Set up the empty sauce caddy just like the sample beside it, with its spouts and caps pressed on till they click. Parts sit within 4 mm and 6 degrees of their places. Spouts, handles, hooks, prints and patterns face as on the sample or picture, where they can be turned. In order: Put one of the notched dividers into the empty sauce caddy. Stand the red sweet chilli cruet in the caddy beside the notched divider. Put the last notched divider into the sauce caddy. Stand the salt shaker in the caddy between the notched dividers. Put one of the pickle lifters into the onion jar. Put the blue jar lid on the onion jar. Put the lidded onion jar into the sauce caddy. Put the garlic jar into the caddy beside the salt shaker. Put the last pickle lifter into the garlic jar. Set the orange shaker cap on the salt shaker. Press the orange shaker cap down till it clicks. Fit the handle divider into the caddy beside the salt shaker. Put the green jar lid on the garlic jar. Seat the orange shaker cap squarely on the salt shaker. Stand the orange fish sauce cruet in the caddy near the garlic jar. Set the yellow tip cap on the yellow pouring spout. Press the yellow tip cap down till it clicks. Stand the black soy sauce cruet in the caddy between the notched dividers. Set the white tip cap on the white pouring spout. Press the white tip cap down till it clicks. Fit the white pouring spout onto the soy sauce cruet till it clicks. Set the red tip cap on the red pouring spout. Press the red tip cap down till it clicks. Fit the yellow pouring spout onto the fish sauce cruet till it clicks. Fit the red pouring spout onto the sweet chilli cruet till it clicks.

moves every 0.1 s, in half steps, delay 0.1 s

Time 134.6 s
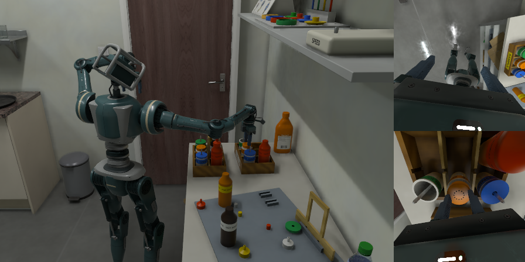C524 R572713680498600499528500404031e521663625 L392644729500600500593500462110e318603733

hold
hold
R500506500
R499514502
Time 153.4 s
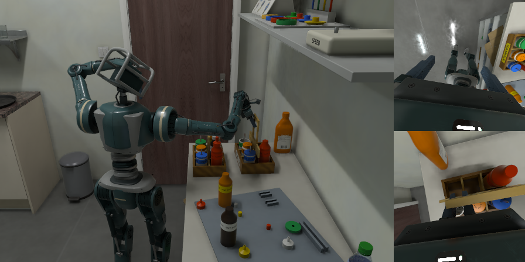C524 R584691693546589503506500400016e537665623 L397644698500600500597500474110e324603693

R500554500
R500554500
R500552500
R500542500
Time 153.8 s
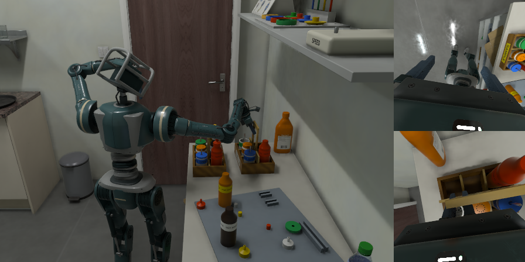C524 R584704693546589503506500400016e536669621 L397644698500600500597500474110e324603693

R500532500
R500520500
R500512500
hold
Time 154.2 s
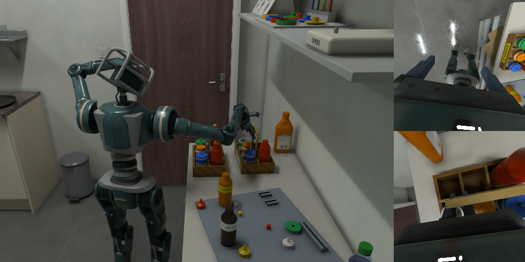C524 R584711693545589502505500400016e536671620 L397644698500600500597500474110e324603693

R500500500500498500500
hold
hold
R500500500501498499513
hold
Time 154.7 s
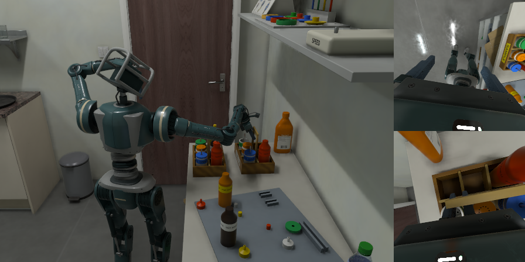C524 R584711693545589503506500400016e536671620 L397644698500600500597500474110e324603693

hold
hold
R499500501
R494490500
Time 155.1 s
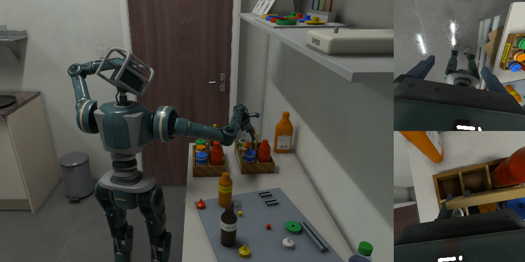C524 R584711693546589504506501400029e536671620 L397644698500600500597500474110e324603693

R487476499
R480460498
R474450498
R474444498e506480500
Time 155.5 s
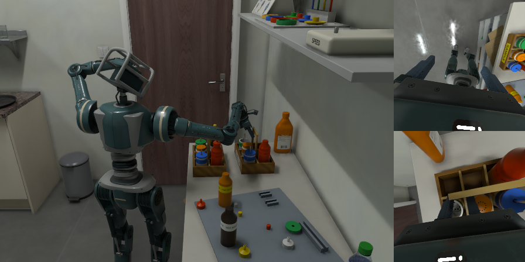C524 R580703693546589504507501400029e536669619 L397644698500600500597500474110e324603693

R480444498e504482504
R489438497e504478510
R496432499
R500442500
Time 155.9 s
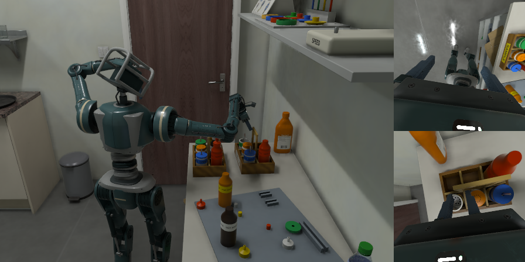C524 R577690693546589504507501400029e537665620 L397644698500600500597500474110e324603693

R500464500
R500484500
hold
hold
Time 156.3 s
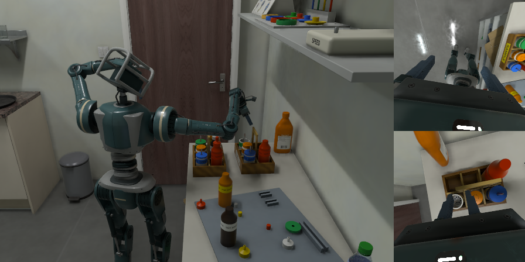C524 R577685693546589504507501400029e537663622 L397644698500600500597500474110e324603693

R500500500
B499500499
B498499493
B497498482
B495497469
B492495457
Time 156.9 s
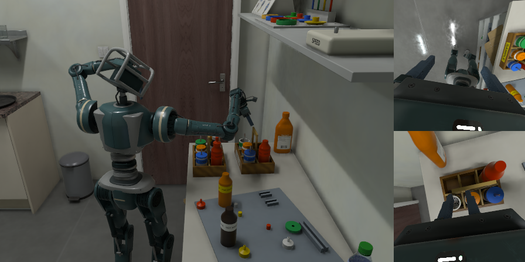C524 R579684688546589502504501400029e538663618 L399644698500600500596500472110e326603694

B490494447
B489493438
B488493431
B487493426
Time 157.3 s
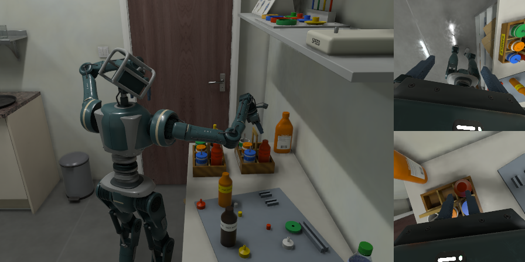C524 R590685656546589495489501401029e538663593 L414644693500600500591500458110e341603701

B486493424
B486492424
B486492426
B487493430
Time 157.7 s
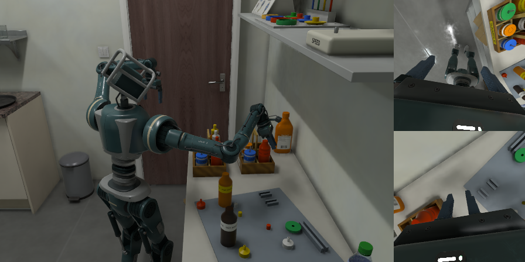C524 R597685600543589484464501407029e530663548 L436644680500600500577500436110e370603706

B488494437
B490494446
B492495456
B495497467
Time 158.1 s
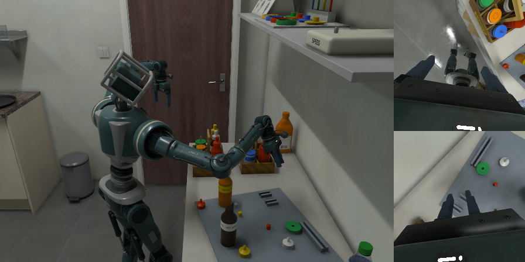C524 R593685559540589477448501415029e518663522 L449644668500600500564500423110e387603706

B497498480
hold
hold
hold
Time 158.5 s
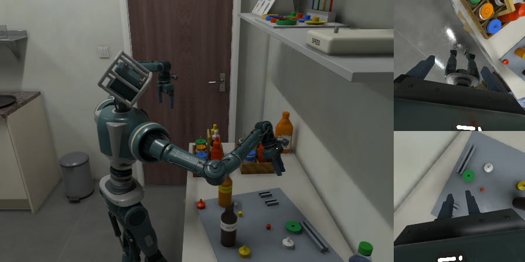C524 R591685549538589475444501417029e516663518 L452644664500600500560500420110e391603705

hold
hold
R500502500
R500512498
R502526496500498500500
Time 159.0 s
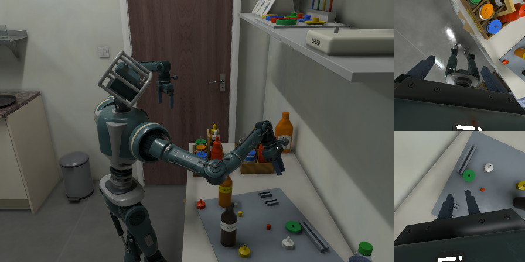C524 R591685549538589475444501417029e516663518 L452644664500600500560500420110e391603705

R510546485502496502500
R517564474503492506540
R522574458505488509540
R527576449507486511540
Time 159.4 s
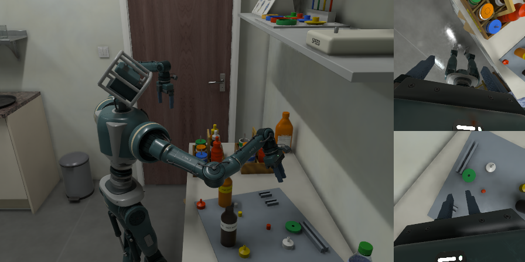C524 R593696545537590478447500415038e513666514 L452644664500600500560500420110e391603705

R532574443507486511540
R532574443505486511533
R530578447505486511500
R527582453505486511500
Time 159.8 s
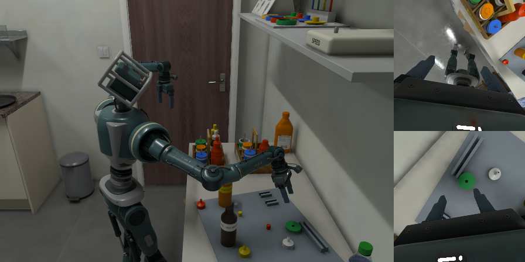C524 R600713533531594485456500410074e513668515 L452644664500600500560500420110e391603705

R520582462503488508500
R515576473503492506500
R510556485502496504500
R505534494
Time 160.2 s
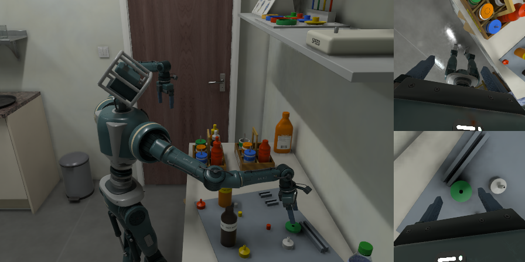C524 R604728525526596490463500407085e515672520 L452644664500600500560500420110e391603705

R500516498
hold
hold
hold
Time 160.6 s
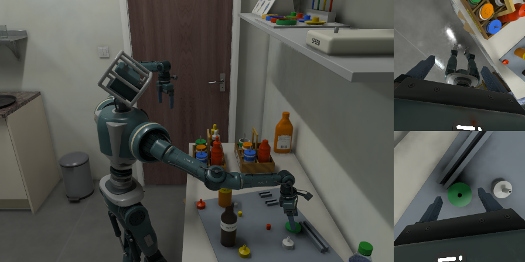C524 R604733525526596490464500407085e515673522 L452644664500600500560500420110e391603705

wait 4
R502500502
hold
hold
hold
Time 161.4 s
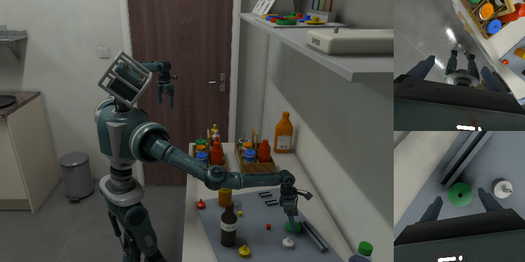C524 R604733525526596490464500407085e515673523 L452644664500600500560500420110e391603705

R500512504
R497524506
R498532504
R500532500
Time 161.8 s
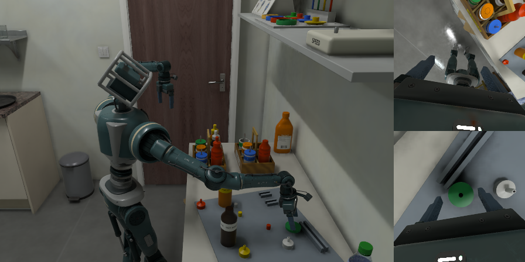C524 R604735526525596490464500407085e515674524 L452644664500600500560500420110e391603705

R500526500
R500514500
hold
hold
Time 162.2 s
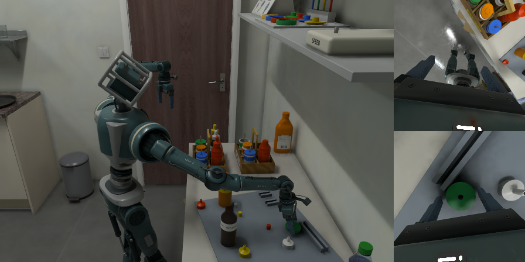C524 R604741526526596490464500407085e516676526 L452644664500600500560500420110e391603705

R500500500500500500460
R500500500500500502460
R500500500500500502460
R500500500500500500460
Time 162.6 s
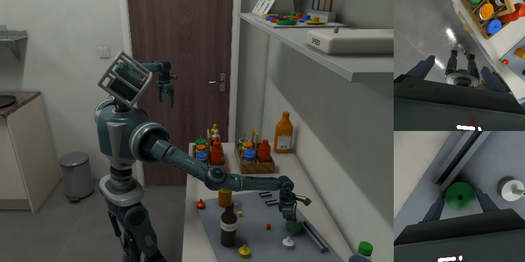C524 R604741526525596490464499407066e516675526 L452644664500600500560500420110e391603705

R500500500500500500460
R500500500500500500490
R500498500500500500490
R500490500500500500490
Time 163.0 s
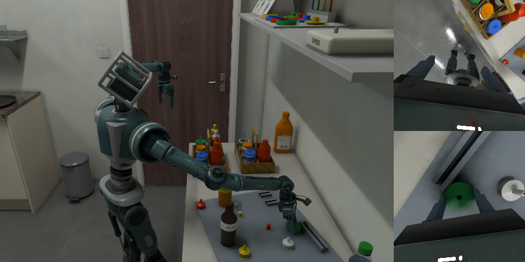C524 R604741526525596490464499407064e516675526 L452644664500600500560500420110e391603705

R500474500
R500448500
R500426500
R498408500
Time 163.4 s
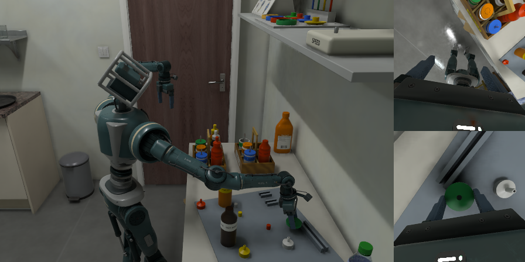C524 R604731526525596490464500407064e515672522 L452644664500600500560500420110e391603705

R498400500e500462478
R498396500e504460484
R498398500e507460493
R498398500
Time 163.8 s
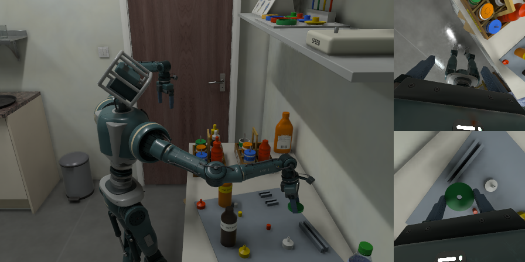C524 R604708526525596490464500407064e516664519 L452644664500600500560500420110e391603705

R498398500
R500404500
R500416500
R500438500
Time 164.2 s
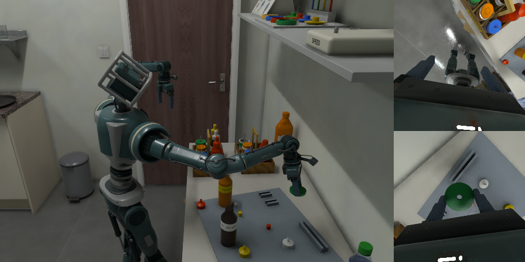C524 R604687526525596490464500407064e519656521 L452644664500600500560500420110e391603705

R500462500500500500500
R500484500
R500496500
hold
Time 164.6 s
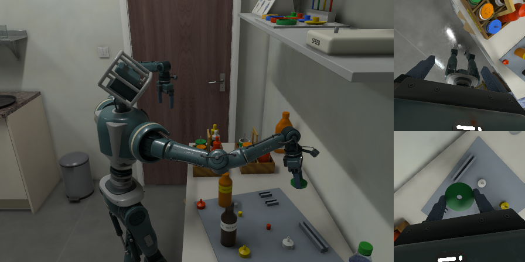C524 R604682526525596490464499407064e519654523 L452644664500600500560500420110e391603705

hold
B501501500
B504505500
B509511500
B513518500
R500498504500500500500 B517523500
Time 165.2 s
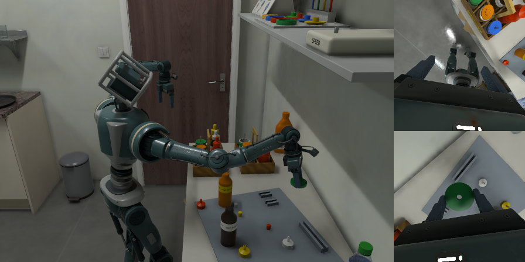C524 R604682529525596490464500407064e519654528 L452644668500600500560500420110e391603711

B521527501
B524530501
B526533500
B527535500
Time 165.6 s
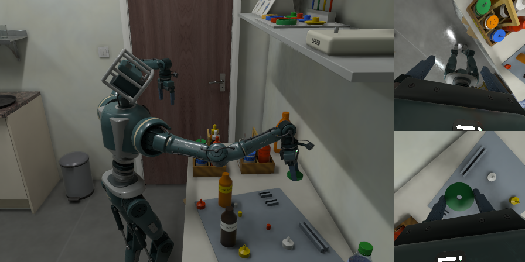C524 R604682545525596490464500407064e520654544 L452644683500600500561500420110e391603727

B527536500
B527536500
B527534500
B525532500
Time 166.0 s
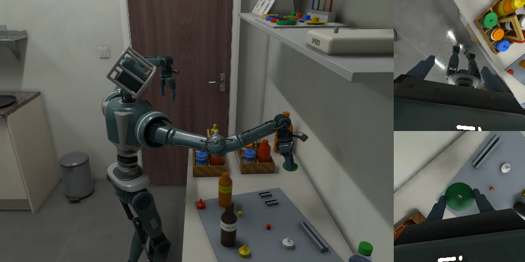C524 R604682565525596490464500407064e520654564 L452644703500600500561500420110e391603746

B523529500
B519525500
B516520500
B512515500
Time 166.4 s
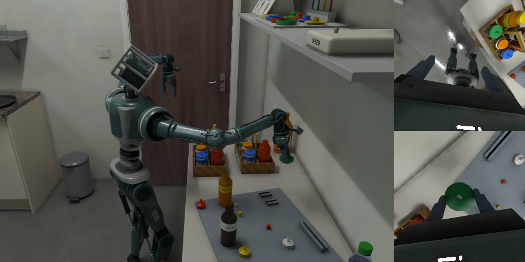C524 R604682580525596490464500407064e520654578 L452644719500600500561500420110e391603760

B507510500
hold
B501501500
hold
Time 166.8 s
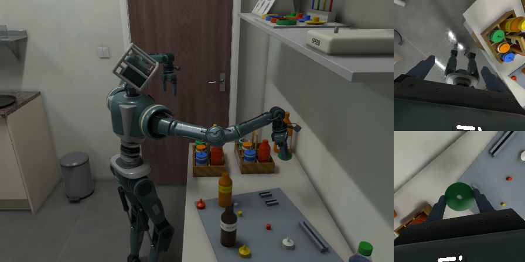C524 R604682584525596490464500407064e520654581 L452644723500600500561500420110e391603764

B502502500
B502503501
B503504501
B503505500
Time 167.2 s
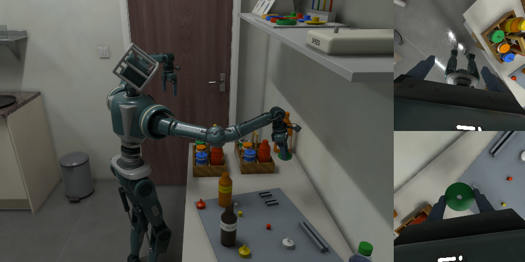C524 R604682586525596490464500407064e520654583 L452644724500600500561500421110e391603765

B504506499
B505506500
B505506500
B505507500
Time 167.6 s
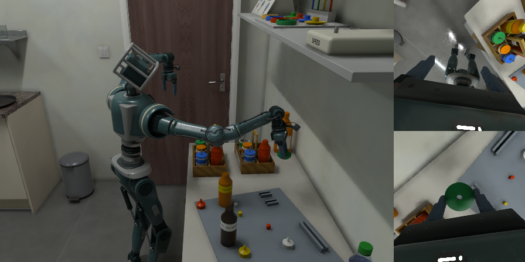C524 R604682589525596490464500407064e520654586 L452644727500600500561500420110e391603768

B506507500
B506507500
B506508500
B506509500
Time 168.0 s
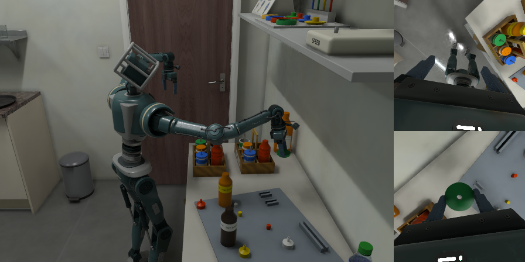C524 R604682592525596490464500407064e520654590 L453644731500600500561500420110e391603772

B507509500
B507508500
B507508500
B506508500
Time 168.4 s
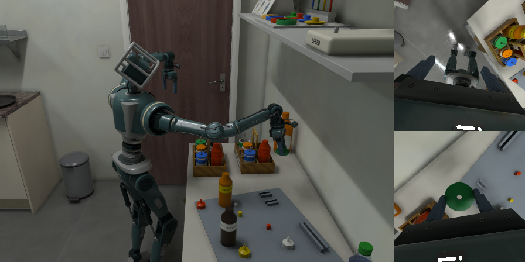C524 R604682597525596490464500407064e520654595 L452644735500600500561500420110e391603777

B506509500
B506508500
B506508500
B506507500
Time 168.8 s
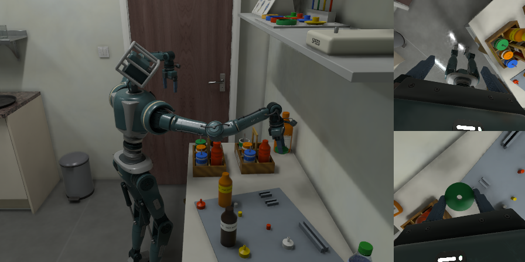C524 R604682601525596490464500407064e520654598 L452644739500600500561500420110e391603780

B505507500
B505506500
B505506500
B504505500
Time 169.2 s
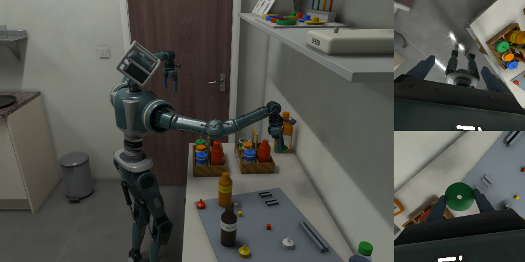C524 R604682605525596490464500407064e520654602 L452644743500600500561500420110e391603784

B503504500
B503503500
B502503500
B501502500
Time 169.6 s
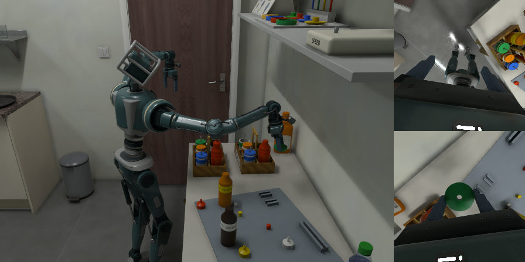C524 R604682607525596490464500407064e520654604 L453644746500600500561500420110e391603787

B501501501
hold
hold
B500501499
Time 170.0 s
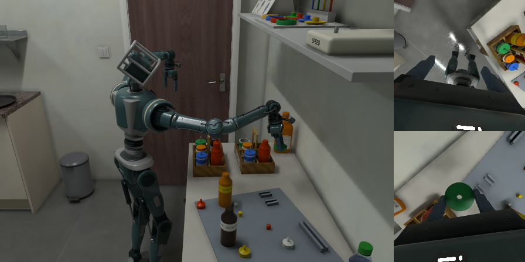C524 R605682608525596490464500407064e520654605 L452644746500600500561500421110e391603787

hold
B501501500
B501501501
B502502500
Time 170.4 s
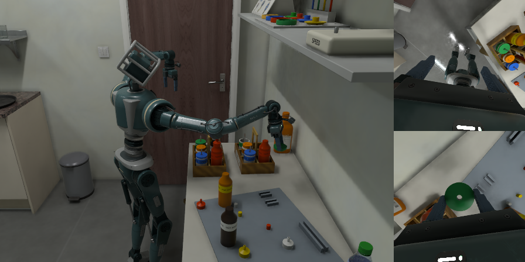C524 R604682609525596490464500407064e520654605 L452644747500600500561500421110e391603788

B502502500
B502502500
B501503500
B502503500
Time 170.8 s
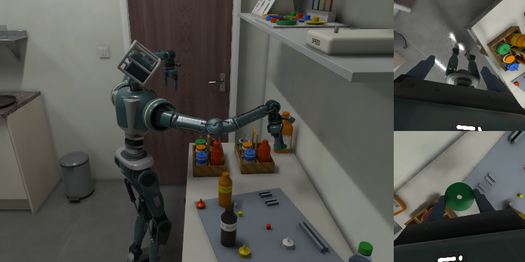C524 R605682610525596490464500407064e520654606 L453644748500600500561500421110e391603789

B502503500
B502503500
B503503500
B503503500
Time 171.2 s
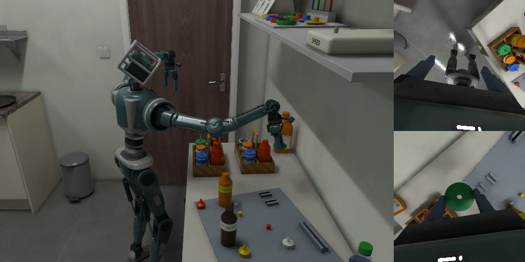C524 R604682611525596490464500407064e520654608 L452644750500600500561500421110e391603791

B503504500
B503504500
B503504500
B503504500
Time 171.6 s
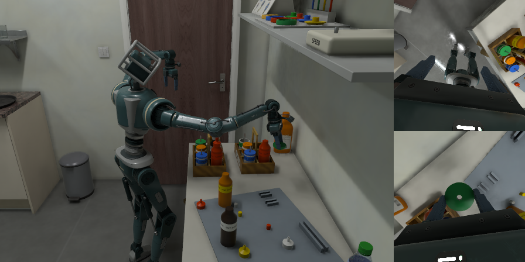C524 R605682613525596490464500407064e520654610 L452644751500600500561500421110e391603792

B503504500
B503504500
B503504500
B503505500
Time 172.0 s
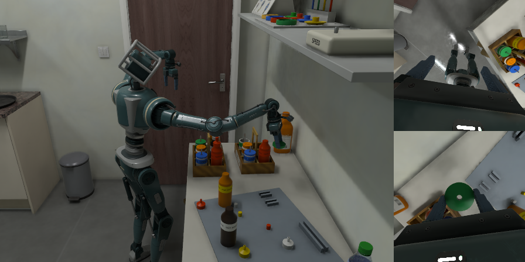C524 R605682615525596490464500407064e520654612 L452644754500600500561500421110e391603794

B504505500
B504504500
B503504500
B503504500
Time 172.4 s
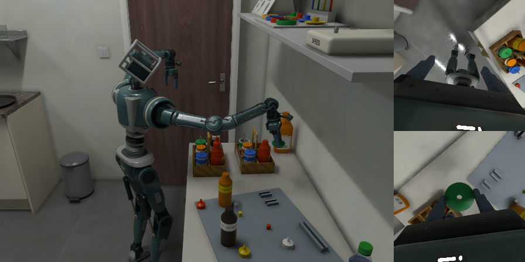C524 R605682618525596490464500407064e520654615 L452644756500600500561500421110e391603797

B503504500
B503504500
B503504500
B503504500
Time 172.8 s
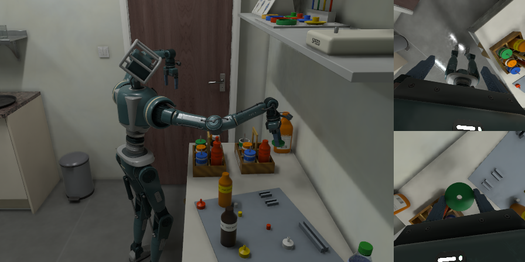C524 R605682620525596490464500407064e520654617 L452644758500600500561500421110e391603800

B503504500
B503504500
B503504500
B503503500
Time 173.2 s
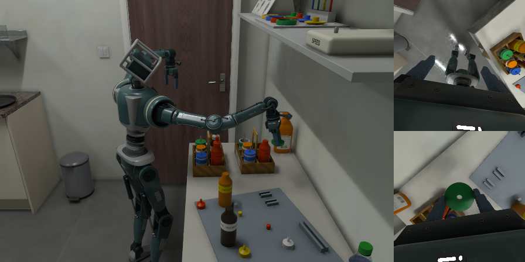C524 R604682622525596490464500407064e520654619 L452644760500600500561500421110e391603801

B502503500
B502503500
B502503500
B502502500
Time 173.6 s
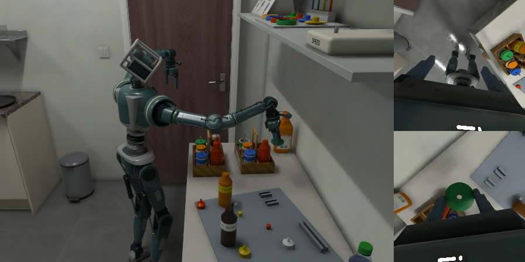C524 R604682624525596490464500407064e520654621 L452644762500600500561500421110e391603803

B502502500
hold
B501502500
hold
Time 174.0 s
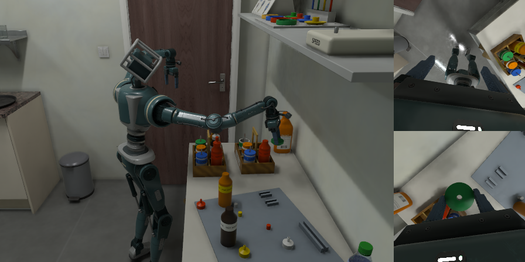C524 R605682625525596490464500407064e520654622 L453644763500600500561500421110e391603804

B501501500
hold
hold
B501501500
